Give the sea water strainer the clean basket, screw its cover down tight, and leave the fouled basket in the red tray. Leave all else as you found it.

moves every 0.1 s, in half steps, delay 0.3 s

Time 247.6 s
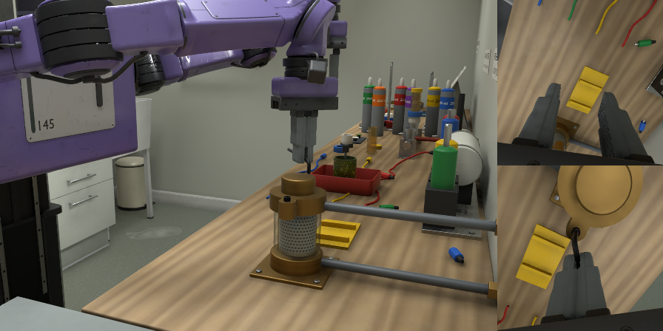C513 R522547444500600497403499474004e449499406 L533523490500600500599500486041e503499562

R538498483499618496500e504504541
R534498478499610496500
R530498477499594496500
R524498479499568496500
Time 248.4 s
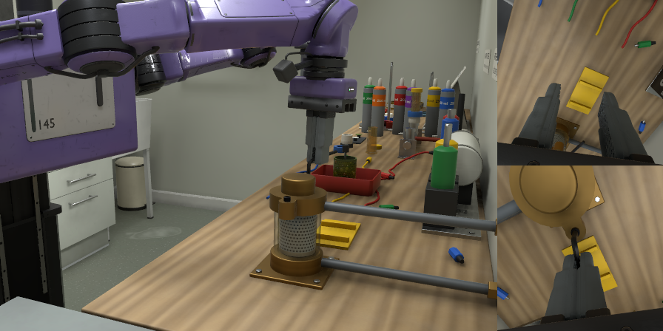C513 R528547442496600498422498563004e451499417 L533523491500600500599500486041e503499562

hold
R503498495500494497500 L498506491501496507500
R497498503500482497500 L490508485500488516489
R495496504500478497500 L474514473501476531500
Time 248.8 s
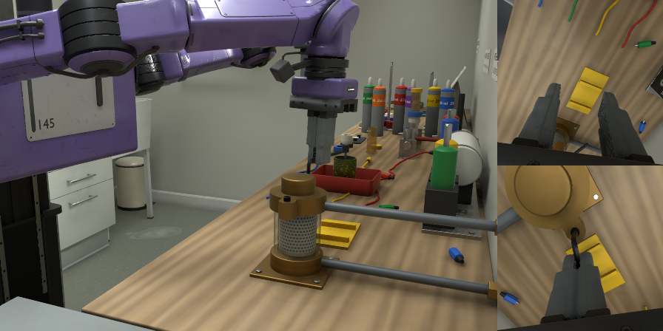C513 R528547442497600498427499568004e451499418 L533523491500600500599500486041e503499562

R495494504500478497500 L456518462501464547500
R494492502499482498500 L438520450499454562500
R494490502500484500500 L427522441493446575500e513508475
R496488501 L422522432487440580500e511526488
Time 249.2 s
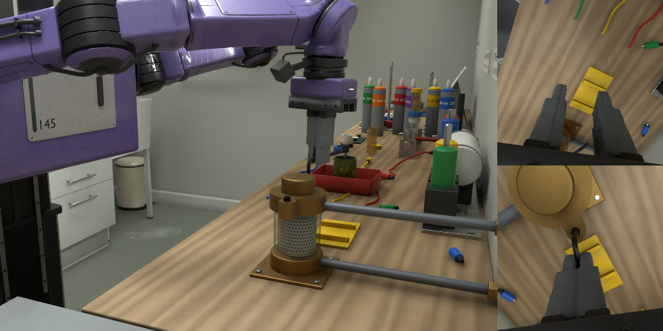C513 R528547442497600498423499564004e450497415 L532524489494600500599506491030e504499561

R498484501 L423522427482438582500
R500482500500496500500 L425518423475436580500
R498476501 L428516420468436579500
R494468500497492500500 L430514420461436577500
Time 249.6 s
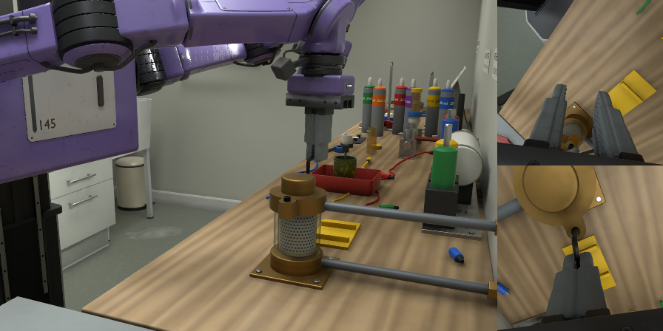C513 R527545443498600498418500557004e450496414 L522527481462592492591539515030e506498557

R489458496496482501500 L433512420454436575500
R474460488497454503500 L438512419447436570500
R456466477497422503500e482482428 L443510420442436564500
R437478465498390501500e472490386 L446510420442438556500
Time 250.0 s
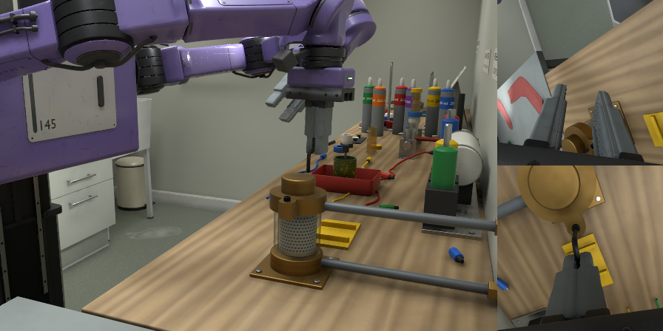C513 R527542443498600498417500556004e450495414 L511530469435567464559574531030e505506561

R421484452500368500500e463504363 L449510420446442547500
R413488440500356500500e457524360 L449508417456454535500
R411490434500350500500e452540366 L449508414467464523500
R415492430500352500500 L451506413479478513500
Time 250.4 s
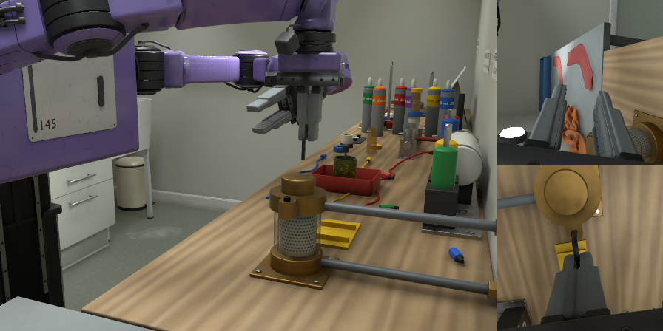C513 R522537441499600495404500527004e448492407 L502532457435528429520596520030e499515571

R423494429500360500500 L451504413e527534455
R438496438498384501500 L454500420
R452498451498412501500 L458500430
R472500471500446503500 L467498444
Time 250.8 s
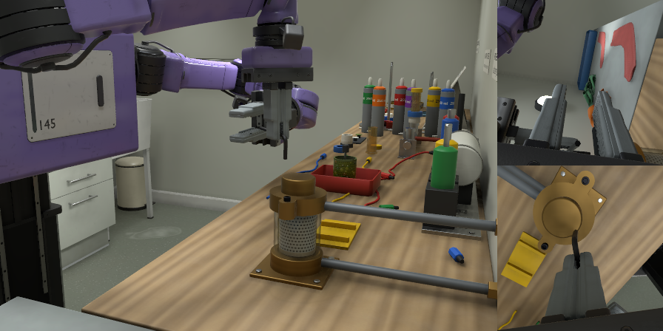C513 R509535432503600496411501454004e441496386 L494533444449503414501600502030e499520571

R485500486 L474500459
L483498472
R499500498500496500500 L490500482
hold
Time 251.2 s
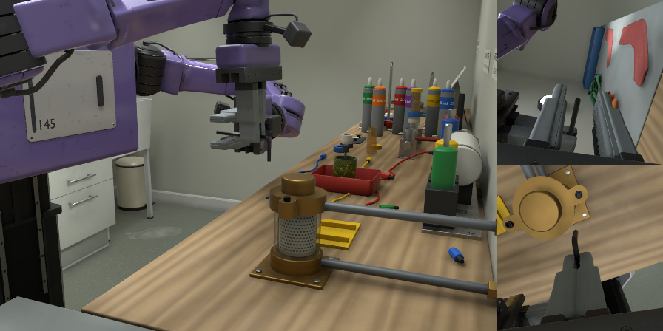C513 R501535423505600498447500415004e435502375 L488533433451500413500600500030e503524564

hold
hold
hold
L500500500500500500470
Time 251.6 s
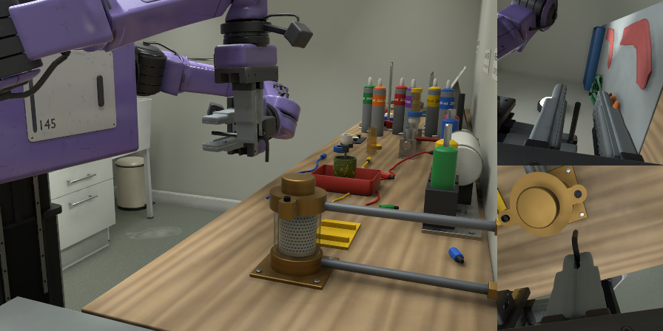C513 R501535423504600498451500413004e434502375 L486533429451500413500600500030e505524560

hold
hold
hold
R500498500500500500526
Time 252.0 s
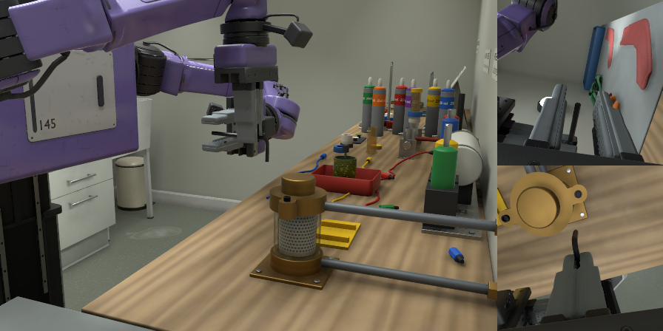C513 R501535423504600498451500413004e434502375 L485533429451500413500600500015e505525560

hold
hold
hold
hold
